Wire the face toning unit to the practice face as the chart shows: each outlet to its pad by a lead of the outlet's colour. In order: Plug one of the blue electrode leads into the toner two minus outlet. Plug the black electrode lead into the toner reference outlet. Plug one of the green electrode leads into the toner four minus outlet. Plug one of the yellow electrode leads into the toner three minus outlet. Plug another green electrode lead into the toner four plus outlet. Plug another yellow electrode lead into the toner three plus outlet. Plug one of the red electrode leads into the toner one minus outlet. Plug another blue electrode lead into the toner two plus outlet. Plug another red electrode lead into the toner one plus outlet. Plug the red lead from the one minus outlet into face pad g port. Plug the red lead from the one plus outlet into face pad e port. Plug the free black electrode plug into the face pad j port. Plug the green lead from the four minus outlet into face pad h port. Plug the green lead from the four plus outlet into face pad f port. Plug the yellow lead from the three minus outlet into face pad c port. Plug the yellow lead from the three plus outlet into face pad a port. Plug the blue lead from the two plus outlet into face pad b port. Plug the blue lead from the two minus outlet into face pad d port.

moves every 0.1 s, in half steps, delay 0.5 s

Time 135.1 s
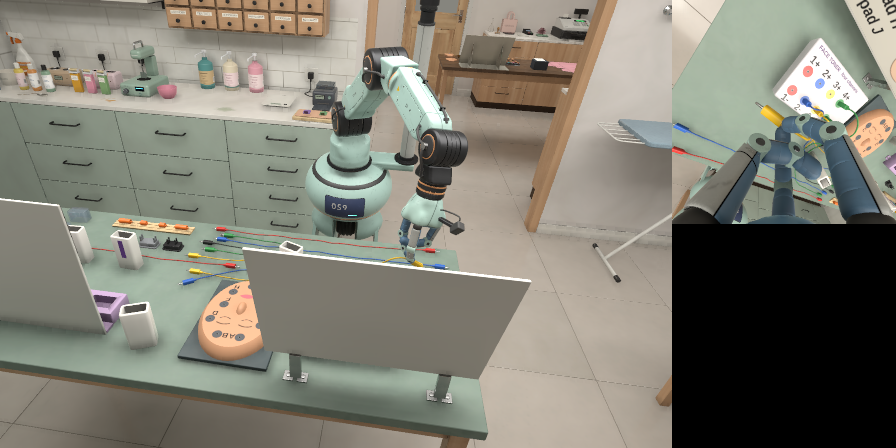C533 R549639432482597485402481492012t500529602i507502642m494502643e537559524

R463580470495486552500
R473574480496490542500
R480562488496492530500
R487544493496496518500
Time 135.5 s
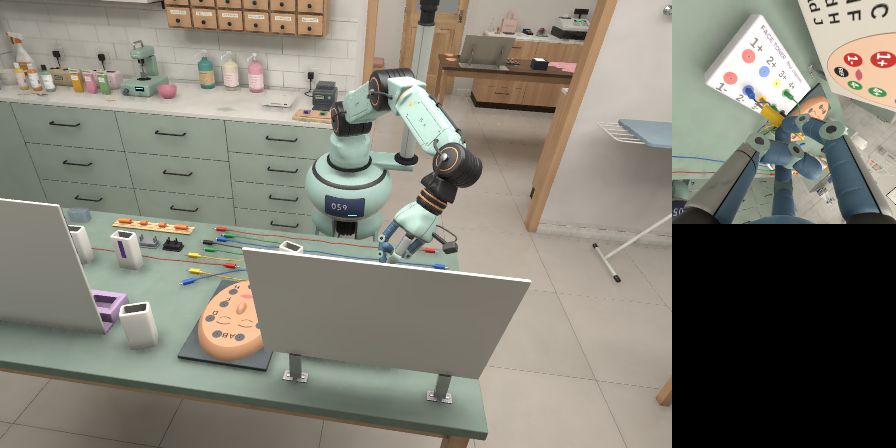C533 R534640421447582479419444483012t500529602i507502642m494502643e541570517

R493528496498498508500
R496516497
R498512500
R498506500
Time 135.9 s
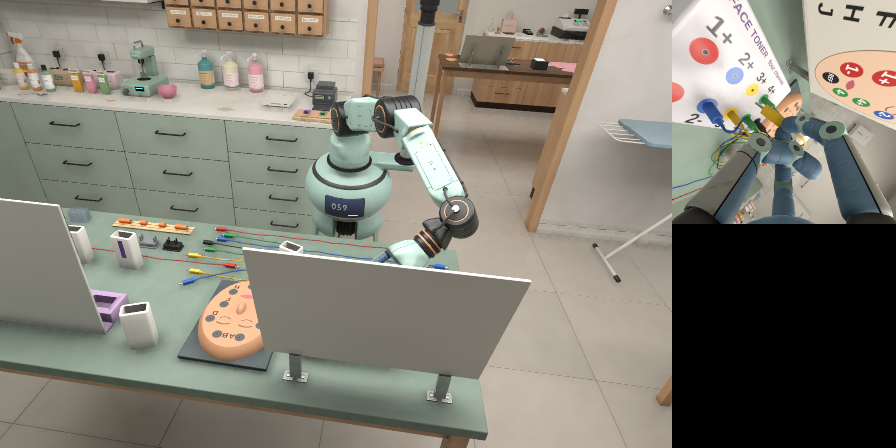C533 R526654415426560472443420479012t500529602i507502642m494502643e546586511

hold
R500500500
hold
R498500500
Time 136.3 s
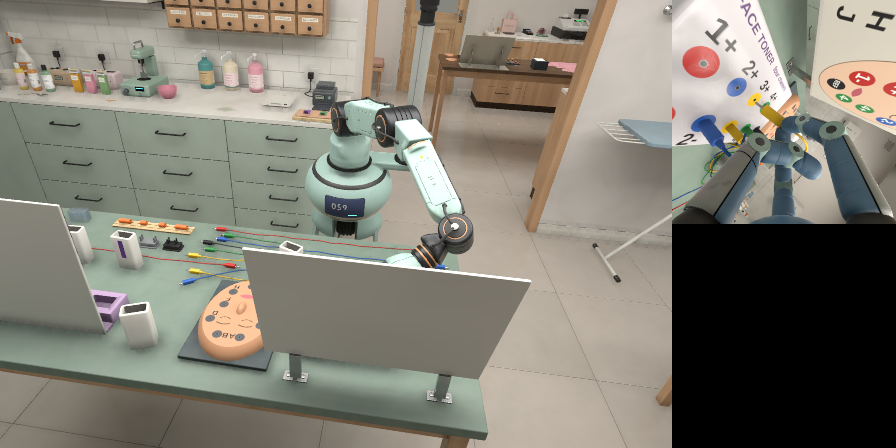C533 R524660414423556470448417479012t500529602i507502642m494502643e546592510

R490504498502500500500
R482508498504500503500
R480512500
R481514502
R485512503
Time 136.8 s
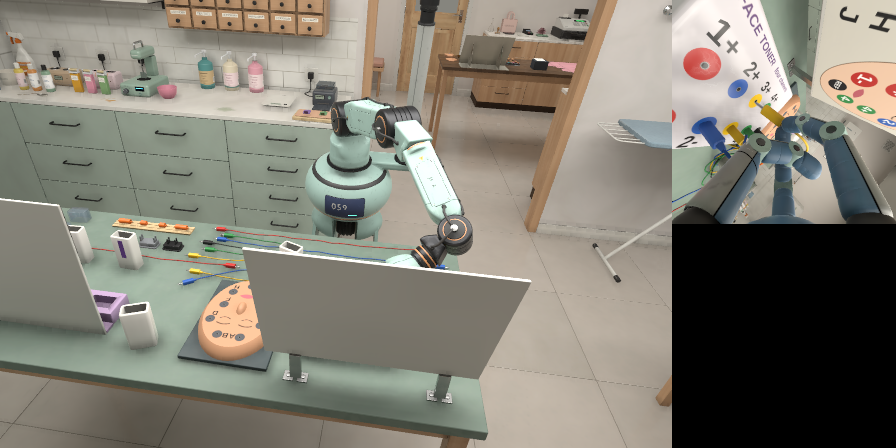C533 R524660414423556470448417479012t500528602i507502642m494502643e546592510

R489510504
R493508503
R498506500
R506504501
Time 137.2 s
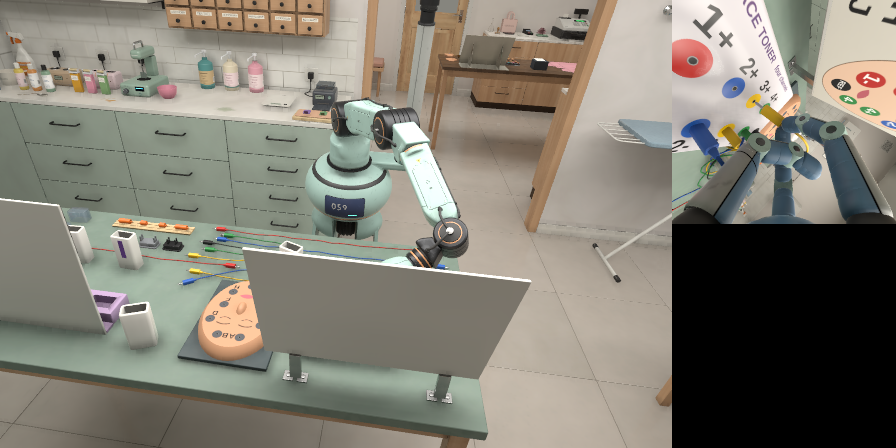C533 R521662414422556471449417478012t500529602i507502642m494502643e545593509

R512504502
R516502503
R516502503
R510502502
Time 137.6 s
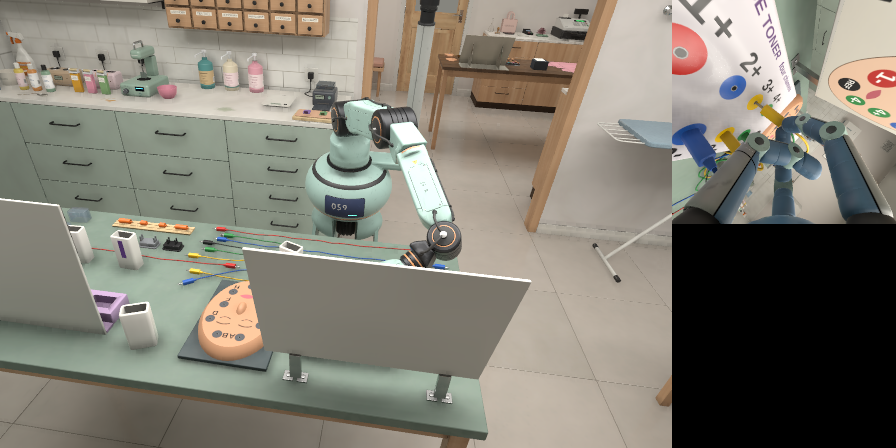C533 R518664415422555471449417478012t500529602i507502642m494502643e544592509

hold
hold
R502508502
R504516503
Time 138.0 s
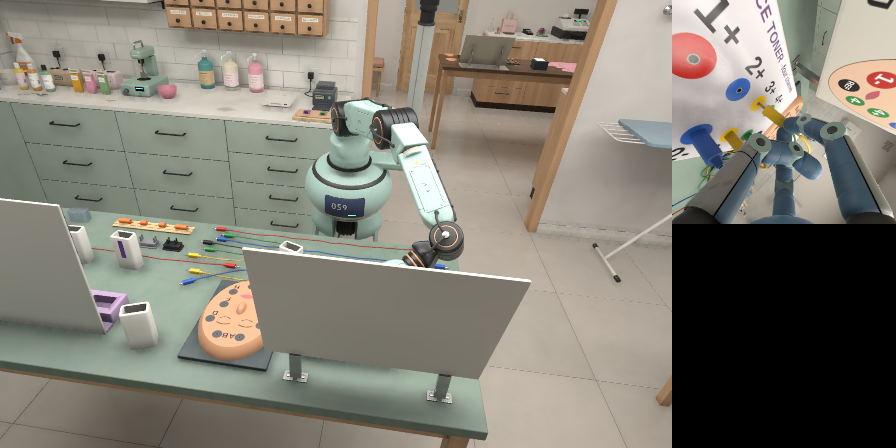C533 R520664415422555471449417478013t500529602i507504643m494504643e545593509

R506522501
R506524499
R508524502t500500499m509495495
R506524501i490493493
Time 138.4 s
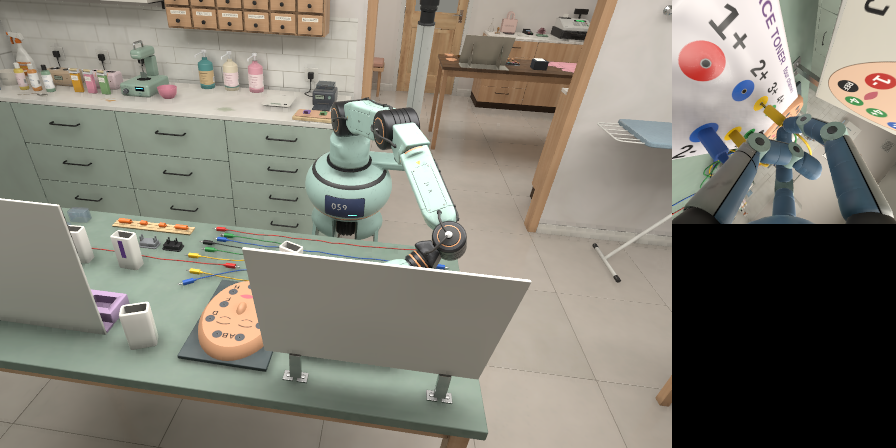C533 R521664415422555471449417478013t500529602i507504643m494504643e545593509

R498520502i490491493m508491494
R488514500
R488498498
R493488496
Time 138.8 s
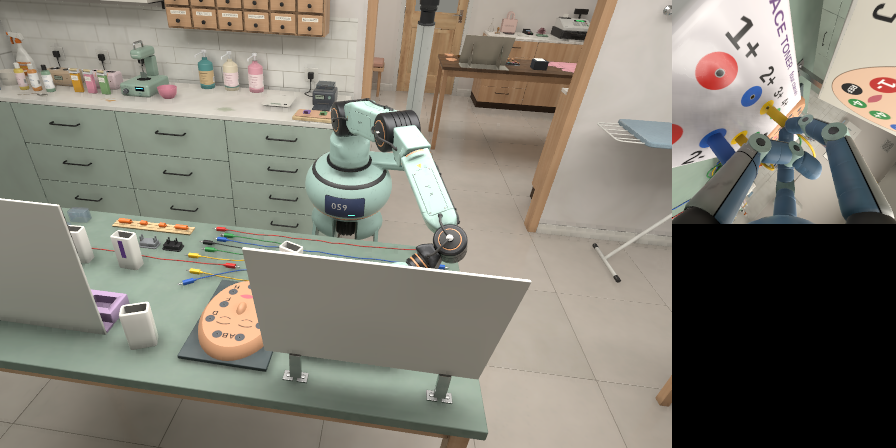C533 R522667416422555470449417478016t500528602i507507644m494507644e546595509

R495488497
Rt500500501
Ri491499495m509500496
Rm509501496
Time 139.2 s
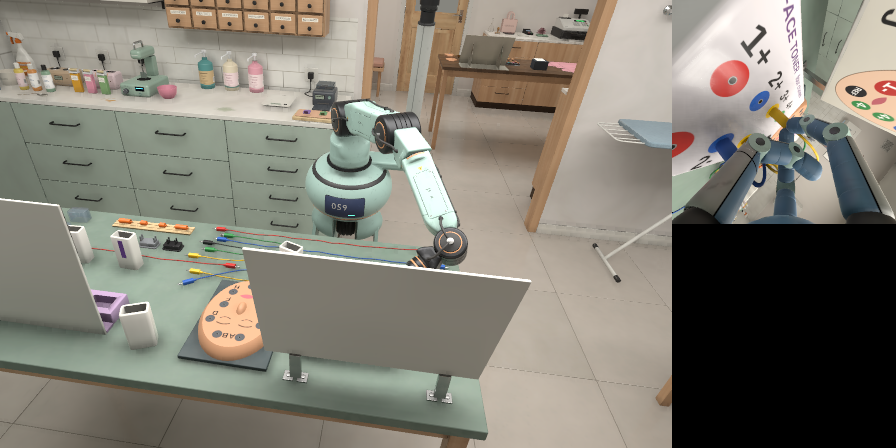C533 R523668416422555470449416479016t500529601i508507643m493507644e546596509

Rt500500499i509505502m491505502
Ri511506501m490506501
Ri510505500m491505500
Ri509506502m490507502
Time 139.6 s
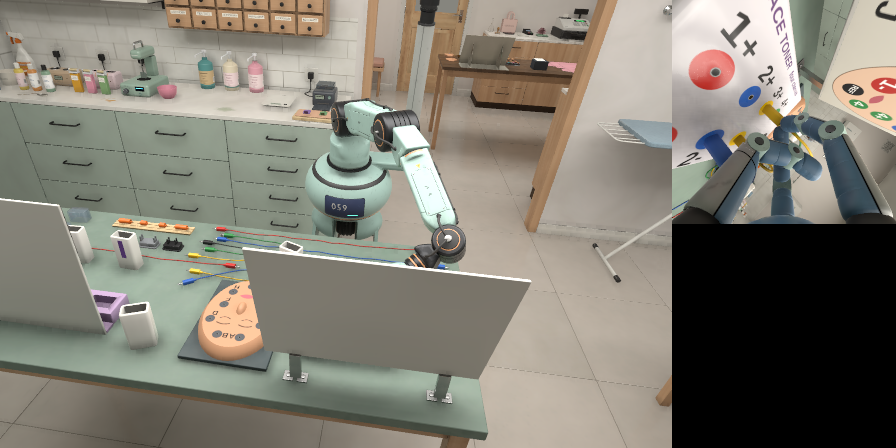C533 R521666416422556471449417478012t500528602i507500642m493500642e545594509

Rt500500501i502504503m497504503
Ri499503503m500503503
Rt500500501i497501502m503501502
Ri497500501
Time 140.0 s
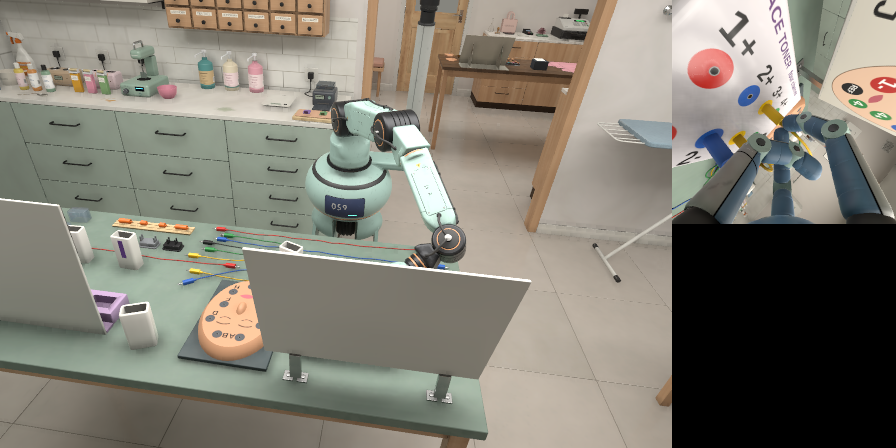C533 R521666416422555471449417478019t500529601i512503643m489503643e545594509

hold
Rm501500500
hold
hold
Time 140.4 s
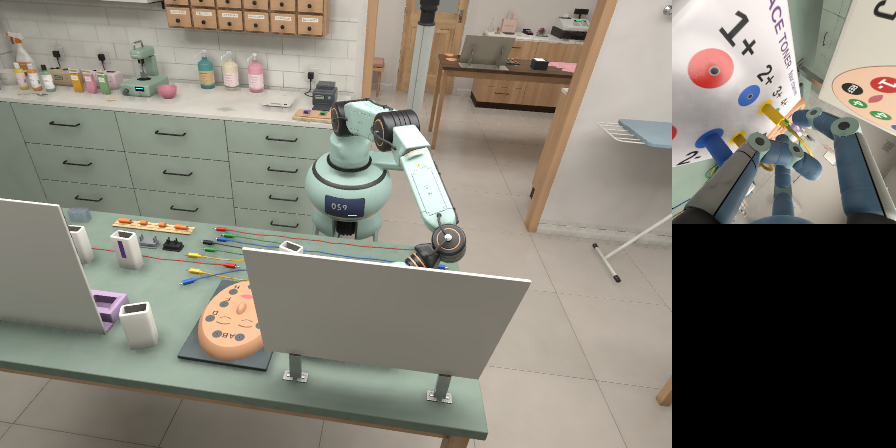C533 R521666416422556471449417478030t500529602i518509645m482508646e545594509

R509482508500500498500
R514460519501502494500
R499438533501504484500
R475424544502508472500
R444420554504510462500
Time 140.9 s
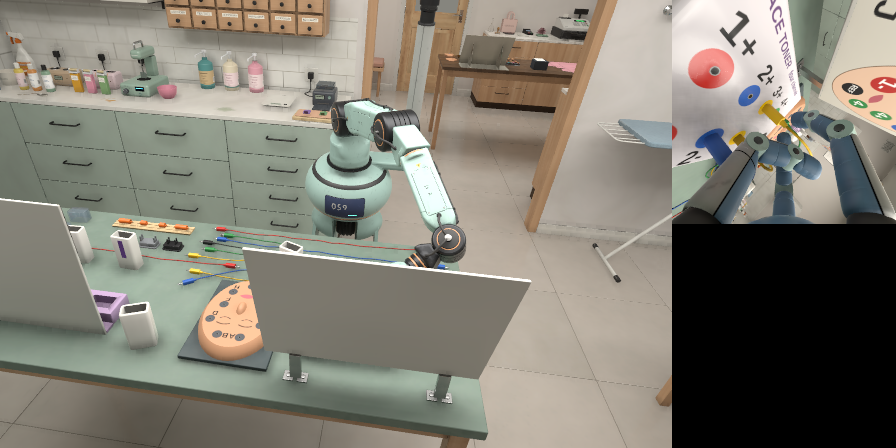C533 R522666416422556471449417478026t500529602i515509646m485509646e545594509

R421430559505512456500
R404442562505512454500
R395454564505512454500
R391468563507512455500
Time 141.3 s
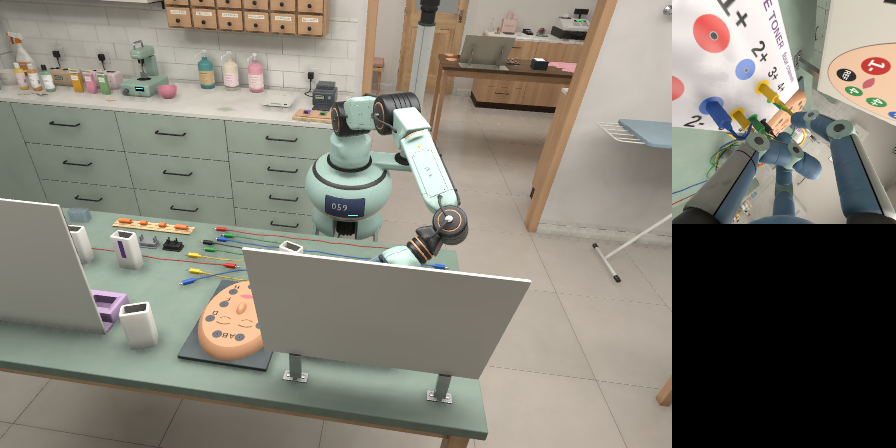C533 R522657421427562472442421479026t500529602i515509646m485509646e545584512

R387480563508512453500
R385492562506512452500
R383502562505514454500
R388512561505512456500
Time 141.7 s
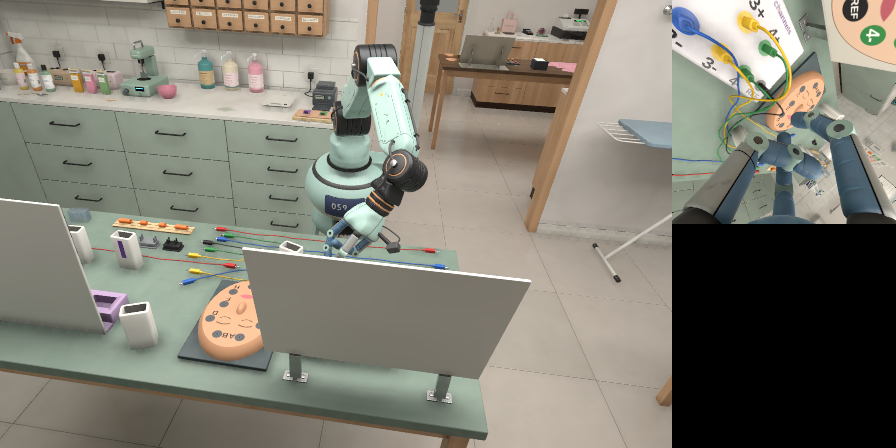C533 R505643434447582479419444483026t500529602i515509646m485509646e529557524

R386520558505512454500
R388530559505512454500
R390540557505512454500
R393550556503512454500
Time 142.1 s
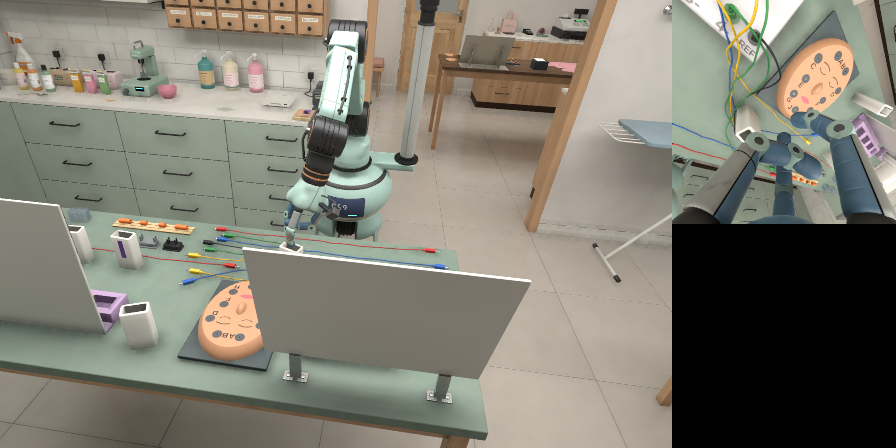C533 R485640446473595485405472488026t500529602i515509646m485509646e512546535

R397558553503512456500
R404568552505512456500
R408578549505512454500
R422584543504510458500
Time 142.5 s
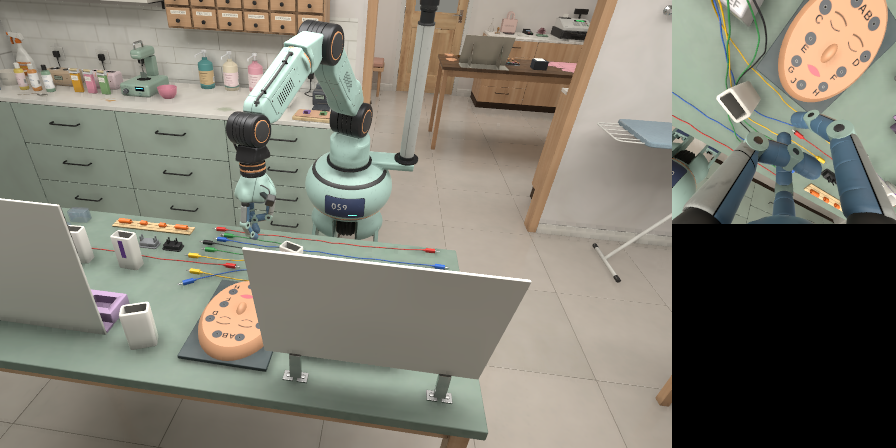C533 R458645461509599490400509498026t500529602i515509646m485509646e495548538

R435588538504510462500
R458574524502508472500
R479556514501504484500
R495538505502502492500
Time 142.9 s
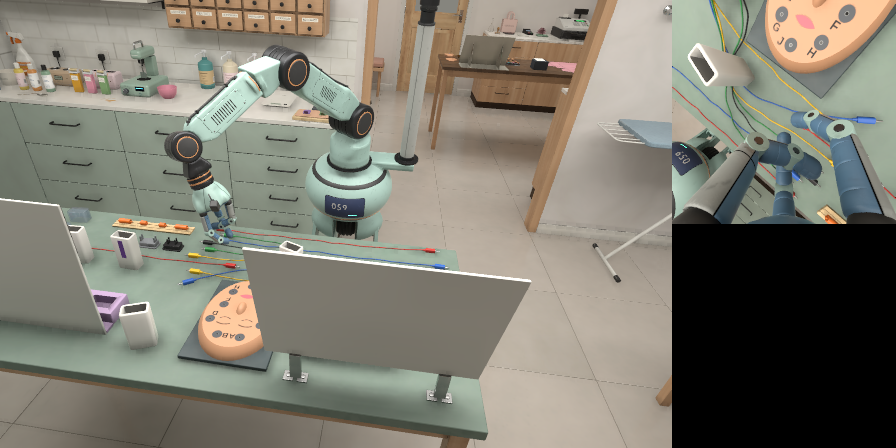C533 R438658472541591490409542508026t500529602i515509646m485509646e471564536

R500526502
R502516500
R502508500
hold
